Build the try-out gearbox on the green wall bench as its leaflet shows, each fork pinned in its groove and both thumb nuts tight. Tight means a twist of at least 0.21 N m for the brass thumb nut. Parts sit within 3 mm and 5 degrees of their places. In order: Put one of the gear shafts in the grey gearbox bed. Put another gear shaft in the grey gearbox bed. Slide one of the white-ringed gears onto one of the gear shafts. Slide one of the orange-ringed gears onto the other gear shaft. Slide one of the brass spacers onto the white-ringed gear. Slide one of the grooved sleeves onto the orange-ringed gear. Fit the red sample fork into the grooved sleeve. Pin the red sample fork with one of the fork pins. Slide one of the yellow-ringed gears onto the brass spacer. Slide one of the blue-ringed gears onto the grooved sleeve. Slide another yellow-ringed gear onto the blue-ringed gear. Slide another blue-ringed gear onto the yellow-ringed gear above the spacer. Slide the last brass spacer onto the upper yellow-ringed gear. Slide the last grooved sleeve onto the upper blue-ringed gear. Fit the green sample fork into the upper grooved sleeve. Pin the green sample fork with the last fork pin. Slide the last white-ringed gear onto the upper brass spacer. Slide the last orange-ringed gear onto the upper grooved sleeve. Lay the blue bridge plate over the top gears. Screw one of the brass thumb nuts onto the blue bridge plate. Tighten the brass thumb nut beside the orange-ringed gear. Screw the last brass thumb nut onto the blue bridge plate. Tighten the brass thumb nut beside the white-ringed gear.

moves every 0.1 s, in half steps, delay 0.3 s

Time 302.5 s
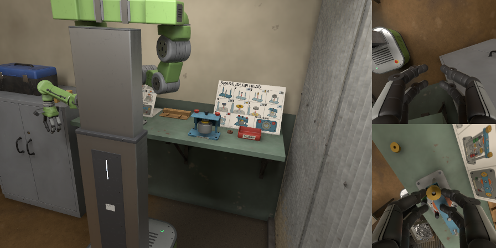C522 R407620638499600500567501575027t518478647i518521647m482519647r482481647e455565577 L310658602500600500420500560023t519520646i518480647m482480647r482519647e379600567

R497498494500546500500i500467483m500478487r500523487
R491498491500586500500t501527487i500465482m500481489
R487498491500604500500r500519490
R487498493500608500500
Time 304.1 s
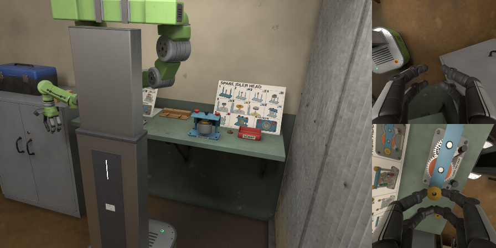C522 R399620642499600500483500401022t519482646i518520646m482505641r482495641e448571582 L310658602500600500420500560023t519520646i518480647m482480647r482519647e379600567

hold
hold
hold
hold
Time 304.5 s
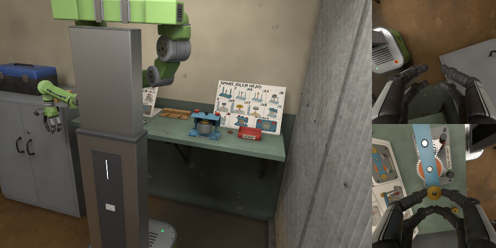C522 R400620643500600500456500410022t519482646i518520646m482505641r482495641e448572583 L310658602500600500420500560023t519520646i518480647m482480647r482519647e379600567

hold
R500496498
Rt499526488i501464481
R500494496i501464481
Ri501464481
Ri501464481
R500496500500524500500i502464481
R505496505500568500500i502464481
R509496509500598502500i502465482
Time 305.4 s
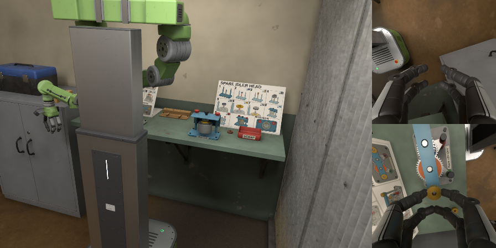C522 R400620643500600500457500410022t518482646i518520646m482505641r482495641e448572583 L310658602500600500420500560023t519520646i518480647m482480647r482519647e379600567

R513496507500608502500i502465482
R515496504498608500500i502465482
R514496502498610500500i502465482
R516496498500610500500i501465482
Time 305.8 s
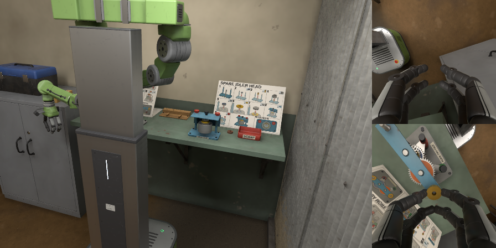C522 R401620644499600501417500444022t518482646i518520646m482505641r482495641e448572584 L310658602500600500420500560023t519520646i518480647m482480647r482519647e379600567

R516496496500610500500i501466482
R515496492498610500500i501465482
R513496488498610502500i501466482
R511496487500610502500i501466482
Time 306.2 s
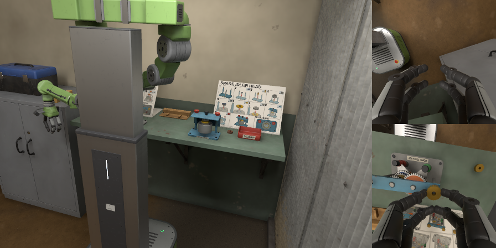C522 R405620645500600500402500522022t518481647i518519646m482505641r482495641e450575585 L310658602500600500420500560023t519520646i518480647m482480647r482519647e379600567

R508494485500610500500i501466482
R506496485500594500500i501466482
R503496490500562500500
R501496494500534500500
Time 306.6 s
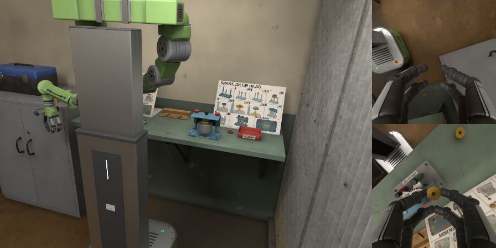C522 R408620642500600500458500591022t517481647i518519646m482505641r482495641e452580583 L310658602500600500420500560023t519520646i518480647m482480647r482519647e379600567

hold
R500496498500504502500
hold
hold
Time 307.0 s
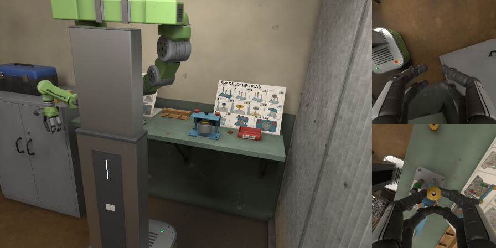C522 R408620641500600500487500599022t517481647i518519646m482505641r482495641e452581582 L310658602500600500420500560023t519520646i518480647m482480647r482519647e379600567

Rt501514495i501481493m500490495r500510495e500486502
Rt500499500i500499500m500499500r500501500
Ri500501500m500501500r500499500
Rt500499500i500502500m500501500r500499500
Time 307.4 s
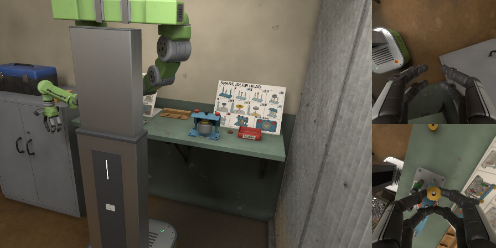C522 R408620641499600500488500599022t517481647i518519646m482505641r482495641e452581582 L310658602500600500420500560023t519520646i518480647m482480647r482519647e379600567

Rt500499500i500502500m500501500r500498500
Rt500499500i500503500m500502500r500498500
R504498498t501494499i500506500m500512502r500488502
Rt501494499i500504500m500515503r500485503
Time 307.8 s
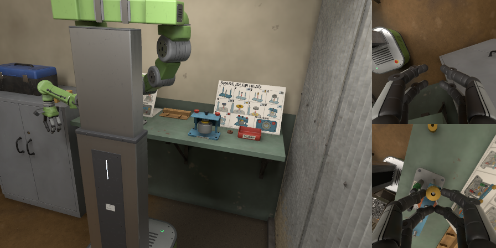C522 R408619641499600500488500599027t517478647i518521647m482507642r482493642e452580582 L310658602500600500420500560023t519520646i518480647m482480647r482519647e379600567

Rt501496500m500515504r500485504
Rt501500500i500501500r500490503
Rt500501500m500505502
Rt500501500m500503501r500497501
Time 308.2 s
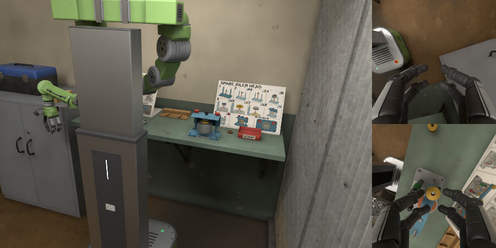C522 R408619641499600500488500599037t518472647i518526647m482518644r482482644e452580582 L310658602500600500420500560023t519520646i518480647m482480647r482519647e379600567

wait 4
R504500498
hold
hold
hold
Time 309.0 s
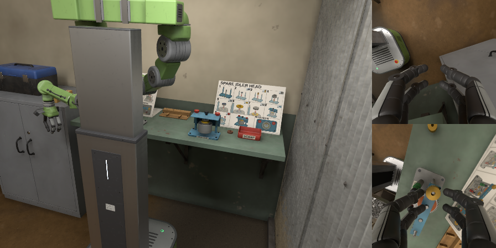C522 R408619641499600500488500599037t518473647i518526647m482526647r482474647e452580582 L310658602500600500420500560023t519520646i518480647m482480647r482519647e379600567

R498498504500454500500
R497498512500406500500
R493498513502392500500
R491498511502392500500
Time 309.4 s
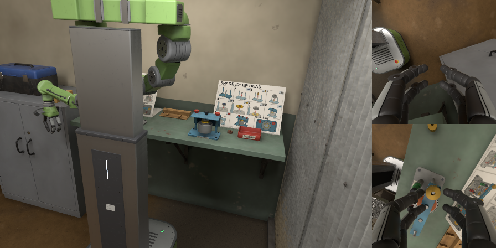C522 R408620641499600500483500599037t518473647i518526647m482526647r482474647e452580582 L310658602500600500420500560023t519520646i518480647m482480647r482519647e379600567

R489496507500390500500
R486496504500390500500
R486498500502390500500
R484498498502390502500
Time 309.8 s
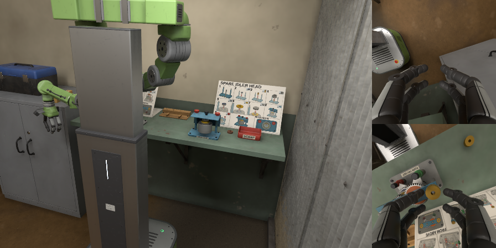C522 R406620645500600500411500546037t518473647i518526647m482526647r482474647e451575585 L310658602500600500420500560023t519520646i518480647m482480647r482519647e379600567

R485498494500390500500
R487496489502390500500
R488498487502390502500
R490500485500390500500
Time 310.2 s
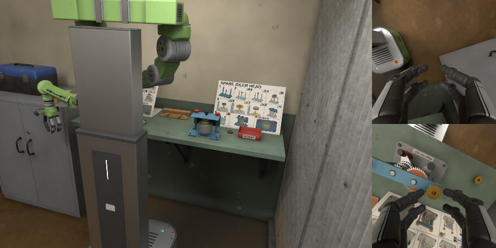C522 R403620645500600500403499475037t518473647i518526647m482526647r482474647e449573585 L310658602500600500420500560023t519520646i518480647m482480647r482519647e379600567

R494498483500390500500
R496498480500392500500
R500498480502390500500
R502498482502390500500
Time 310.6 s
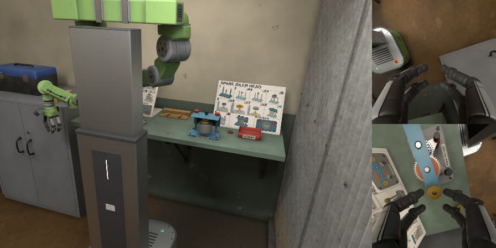C522 R400620643500600500454500411037t518473647i518526647m482526647r482474647e448571584 L310658602500600500420500560023t519520646i518480647m482480647r482519647e379600567

R506498481500390500500
R510498483500390500500
R513500486500390500500
R515500488500390500500
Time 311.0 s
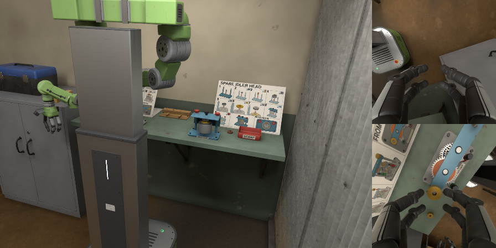C522 R400619639500600500544500410037t518473647i518526647m482526647r482474647e449570580 L310658602500600500420500560023t519520646i518480647m482480647r482519647e379600567

R517498490500390500500
R519498494502390500500
R518498498502390500500
R518498500500390500500
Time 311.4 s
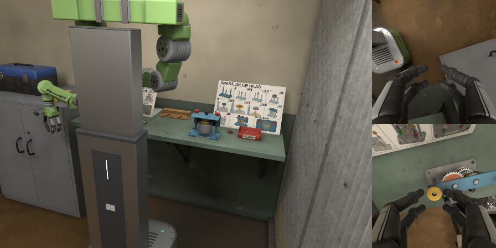C522 R402620637500600500593500462037t518473647i518526647m482526647r482474647e451569578 L310658602500600500420500560023t519520646i518480647m482480647r482519647e379600567

R516498502500390500500
R515500504500398500500t500503500i500497500m500497500r500503500
R508498503500436500500t500506500i500495500m500494500r500505500
R504496502i500495500r500505500
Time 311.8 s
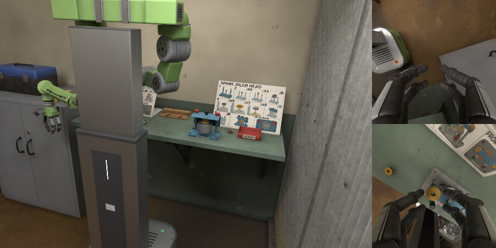C522 R406620637499600500585500553037t518473647i518526647m482526647r482474647e454566577 L310658602500600500420500560023t519520646i518480647m482480647r482519647e379600567

Rt500506500i500495500m500494500r500505500
R502498498t500501500i500495500m500495500r500505500
R502500498t500503499i500497499m500497499r500503499
Rt500511496i500486495m500487495r500513495
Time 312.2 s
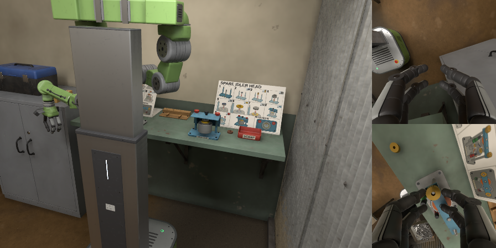C522 R407619638499600500567501574028t518478647i518522647m482521647r482478647e454564577 L310658602500600500420500560023t519520646i518480647m482480647r482519647e379600567

Rt500519493i500477490m500478490r500522490
R502498496500506500500t500523490i500472487m500475487r500525487
R497498492500544500500t500524489i500469485m500480489r500520489
R493498489500586500500t500525488i500467483m500482489r500518490
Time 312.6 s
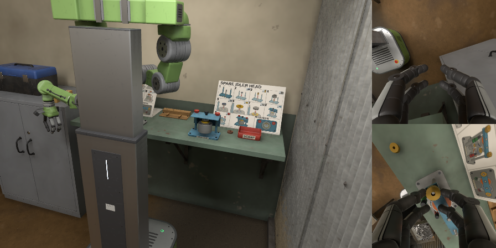C522 R407620638499600500567501574024t518479647i518519646m482512644r482487644e454564577 L310658602500600500420500560023t519520646i518480647m482480647r482519647e379600567

R489498489500606500500m500482490
R487498493500608500500
R485498496500608500500
R486498498500608500500
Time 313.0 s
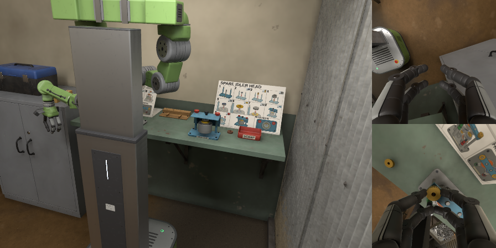C522 R405620637500600500596500530022t519481646i518519646m482505641r482494641e453567577 L310658602500600500420500560023t519520646i518480647m482480647r482519647e379600567

R486496502500608500500
R487496506500608500500
R489496507500606502500
R489496511500608502500
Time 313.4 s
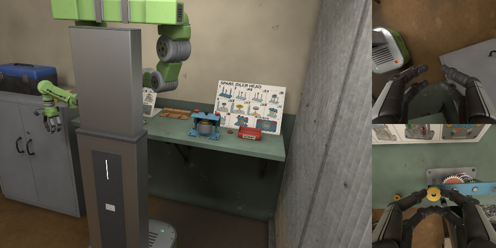C522 R402620637500600500587500450022t519481646i518519646m482505641r482494641e451569578 L310658602500600500420500560023t519520646i518480647m482480647r482519647e379600567

R493496513500608500500
R496496515500608500500
R498496514502608500500
R502496514502600500500t500522490
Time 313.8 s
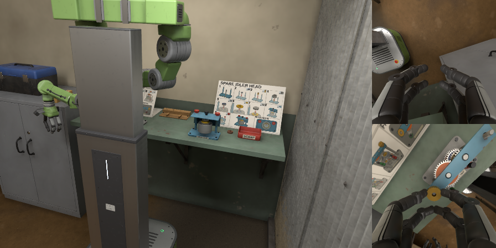C522 R400620640500600499524500403022t519481646i518519646m482505641r482494641e448570581 L310657602500600500420500560023t519520646i518480647m482480647r482519647e379600567

R501496510500562500500
R500496504500522502500
hold
hold
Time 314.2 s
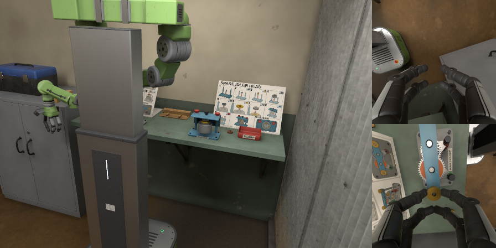C522 R400620642500600500460500408022t519481646i518520646m482505641r482494641e448571583 L310658602500600500420500560023t519520646i518480647m482480647r482519647e379600567

R503496506502544500500
R507496511502588500500
R512496513500606500500
R513496511500608500500
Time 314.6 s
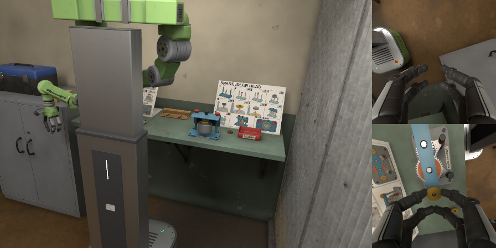C522 R400620643499600500452499412022t519481646i518519646m482505641r482494641e448571584 L310658602500600500420500560023t519520646i518480647m482480647r482519647e379600567

R515496508500608500500
R517496504500606500500
R518496502500608500500
R518496498500608500500
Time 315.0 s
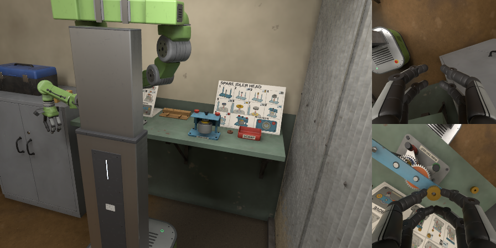C522 R403620645500600500402499482022t519481646i518519646m482505641r482494641e449574585 L310658602500600500420500560023t519520646i518480647m482480647r482519647e379600567

R517496494500608500500
R517496492500608500500
R515496490500608500500
R513496488500604500500
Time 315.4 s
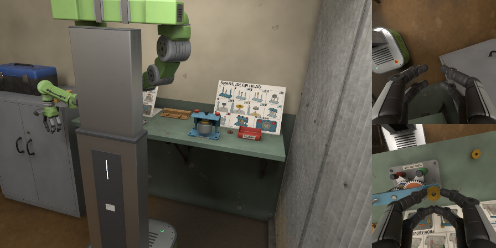C522 R406620644499600500414500551022t519481646i518519646m482505641r482494641e450576584 L310658602500600500420500560023t519520646i518480647m482480647r482519647e379600567

R509496491500578500500i501467482
R507496493500546500500
R506496497500520500500
R504496500500506500500i501467482
